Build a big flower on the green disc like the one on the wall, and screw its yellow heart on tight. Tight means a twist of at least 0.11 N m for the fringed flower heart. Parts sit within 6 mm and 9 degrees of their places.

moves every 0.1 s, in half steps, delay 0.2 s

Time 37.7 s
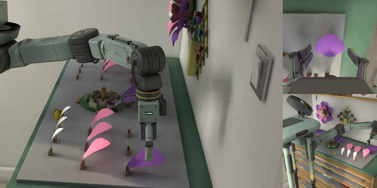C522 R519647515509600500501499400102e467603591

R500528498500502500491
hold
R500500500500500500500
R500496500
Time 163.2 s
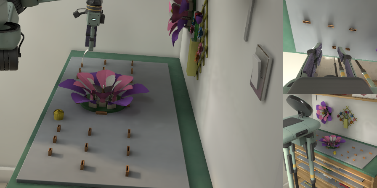C522 R456640717495600498513499401048e372601711

hold
hold
hold
hold
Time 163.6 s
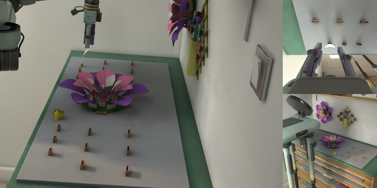C522 R452640725494600499502499400048e369598709

R500518500502500500500
R498536500
R498540500
R500528500500500500487
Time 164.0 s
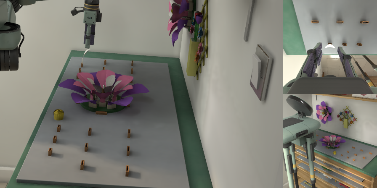C522 R452643725494600500502500400048e369600710

hold
hold
R500498500
R500496500
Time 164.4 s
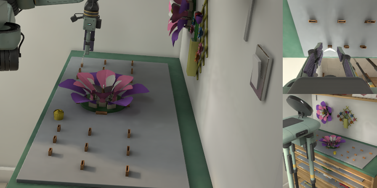C522 R452648725494600500502500400037e368602711

R500496500
R500496500
hold
hold
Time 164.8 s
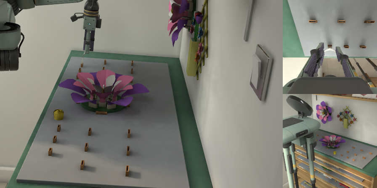C522 R452647725494600500502500400035e368602710

hold
R500486500
R500470500e504480494
R500446500e508468490
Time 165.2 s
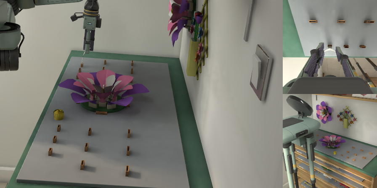C522 R452646725494600500502500400035e368601710

R500424498e512460488
R504416486500490500500e516468490
R509416468500478500500e524482498
R515436438500458500500e524494502
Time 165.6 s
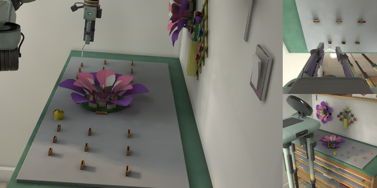C522 R452634725494600500502500400035e370596709

R522460412500440498500e522496502
R526484395502426498500e524498502
R528496383500418498500e526496503
R530502381500416498500e532492501
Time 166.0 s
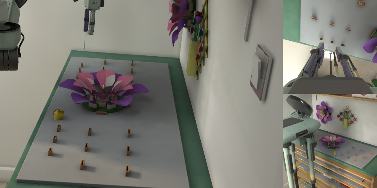C522 R456622710496600499537501407035e374593708

R530502379500416498500e540494501
R531502377500414498500e556504505
R530502379500414498500e564502503
R530502379500414498500e578502502
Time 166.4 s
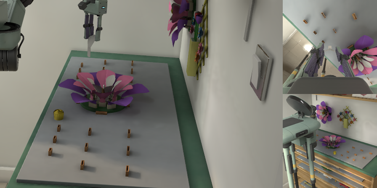C522 R463621682498600499588501452035e384592709

R531504377500412498500e588496494
R531506377500414498500e592490484
R528518387500422500500e582486478
R526532401500430500500e571482475
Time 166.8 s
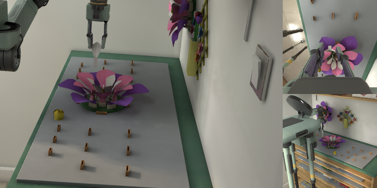C522 R469622659500600500600500506035e397591708

R517544430500450500500e544488483
R509548460500472498500
R504542482498486498500
R502528494
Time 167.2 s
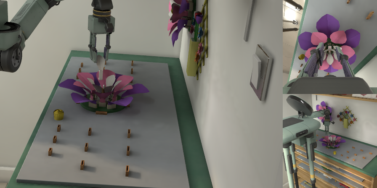C522 R473630640500600501587500549035e412587703

hold
R500504500
hold
hold
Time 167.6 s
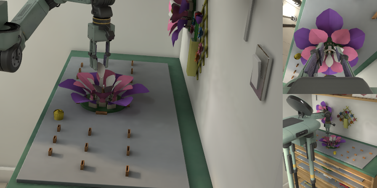C522 R473634639500600500586500551035e412588704

R500514502
R498526502498500498500
R498528502
R498526500
R500522500
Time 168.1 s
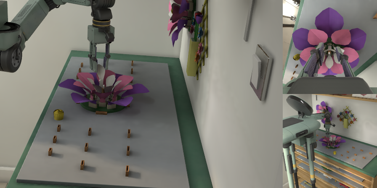C522 R473637640501600500586500551035e412590705

R500518500
R500514500
R500516500
R500514500
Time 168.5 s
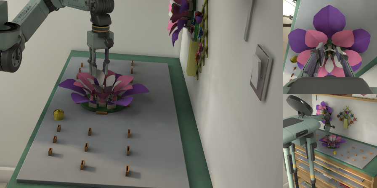C522 R473641640501600500586499551035e411592706

R500512500e496500502
Re496496500
hold
hold
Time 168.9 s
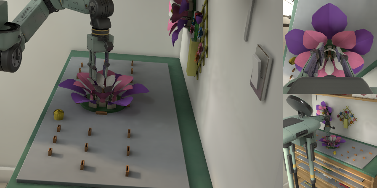C522 R473645640501600499586499551035e411593706

R500500500498500500503
hold
R500492500500500500500
R500480500
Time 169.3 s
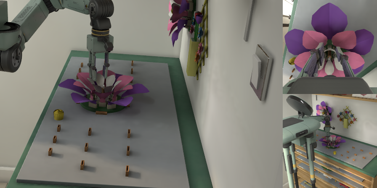C522 R473645640501600499586500551035e411593706

R496462492500504500500
R490446482500514500500
R477448462502530500514
R463468435502548502500
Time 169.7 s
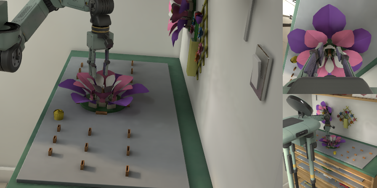C522 R473640639501600499586500550038e411592706

R450486411502564502500
R440498395500576502500
R434508387500584502500e583498460
R432522383500588502500
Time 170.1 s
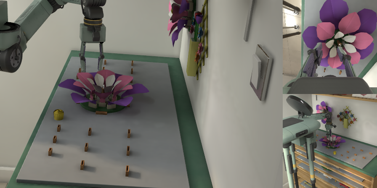C522 R466633626500600500598500520050e419589702

R436540391500582500500
R446558405500570502500
R457566427498554502500
R473566453498534502500
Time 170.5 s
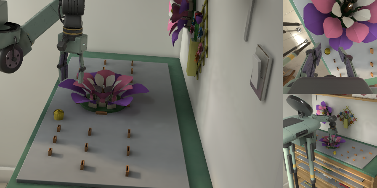C522 R450639600500600501589500454052e442589687

R486554478498518500500
R494536492
R500518498
hold
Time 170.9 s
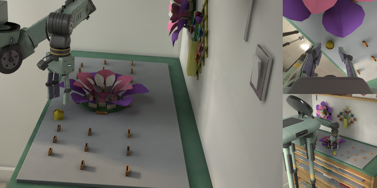C522 R445651592500600501576501435052e450592681

R500502500
hold
hold
R498516500
R496530498
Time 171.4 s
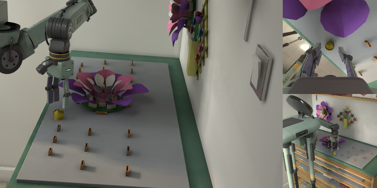C522 R445652592500600501576500435052e450593682

R498532498
R500528500
R500520500
R500512500498500500473
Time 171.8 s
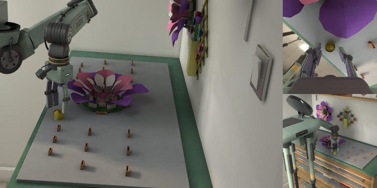C522 R445658591500600501576500435052e451595681

R500506500
R500502500500500500500
hold
hold
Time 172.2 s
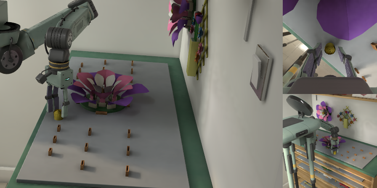C522 R445660591500600500576500435045e451596682

hold
R500498500
R500486500500500500493
R500470500500500500504
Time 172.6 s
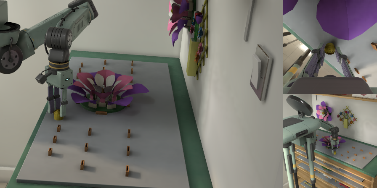C522 R445660591500600500576500435031e452595681

R500444500
R502420502
R508408510500494500500
R518412520500486500500
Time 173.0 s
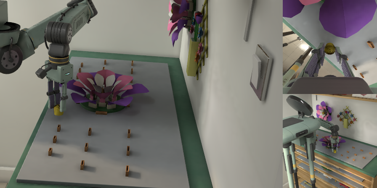C522 R445651591500600500576500435031e449592682

R537432541500474500500e457482529
R555454559502462500500e447490543
R568478577502452500500
R578494586502446500500
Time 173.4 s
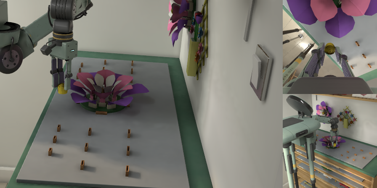C522 R449636596500600499582499443031e444589685

R582500590500444500500
R582502592500442500500
R574502584502446498500
R563502569502456498500
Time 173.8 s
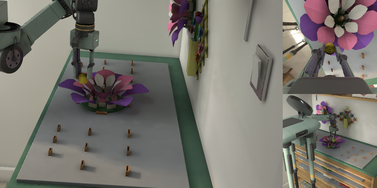C522 R467633615499600499598501482031e430592697

R545500549502468498500
R527500531502480498500
R514500514
R504500504500498500500
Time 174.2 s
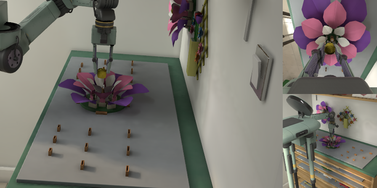C522 R477633628499600499600501509031e426592700

R500500500500500500500
hold
R500504500
R500518500
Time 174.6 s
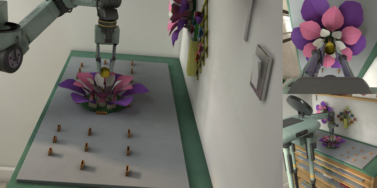C522 R479633630500600500599500514031e426592700

R498532500
R498534500e498510506
R500528500e498506504
R500520500
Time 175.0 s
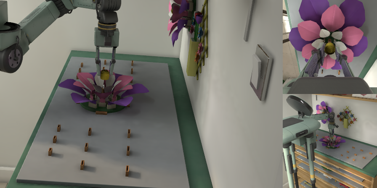C522 R479637630500600500599500513031e426593700

R500516500
R500512500
R500510500
R500508500
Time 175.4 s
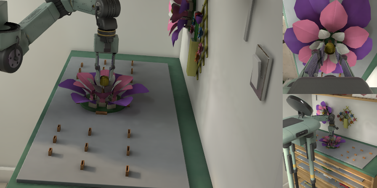C522 R479642630500600500599500513031e426594701

hold
hold
hold
R500504500
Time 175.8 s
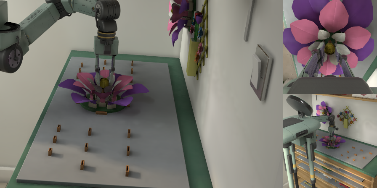C522 R479643630500600500599500513031e426595701

R500510500
R500512500
R500508500500508500500
R500508500500550500500
R500508500500596500500e522548506
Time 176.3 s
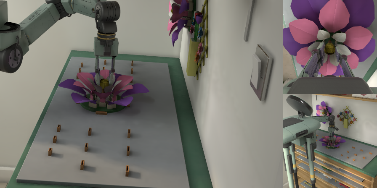C522 R479644630500600500599500513031e426596702

R502508500500618500500e520538502
R502508500500622502500e512522502
R502508498500622500500e504506500
R502508498502622500500e506510500
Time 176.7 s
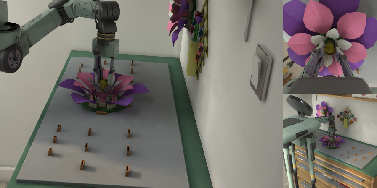C522 R479644630500600500585500448031e429603703

R502508498502622500500e502502500
R502508498500624500500e502504500
R500508498500624500500e502508502
R500508498500624500500e500502500
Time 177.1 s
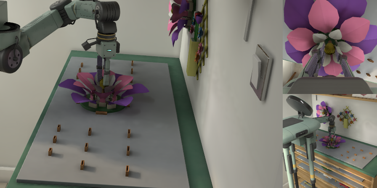C522 R479645629500600501524501403031e430603702

R500508498500622502500e500500500
R500506498500626502500e498496500
R500506498500626500500e500502500
R500506498500622500500e502508502
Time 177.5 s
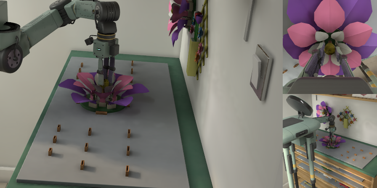C522 R479645629500600501431500427031e430603702

R498506498500624500500e500504502
R498506498500626500500e502510502
R498506498500624502500e500504502
R498506498500622502500e496494500
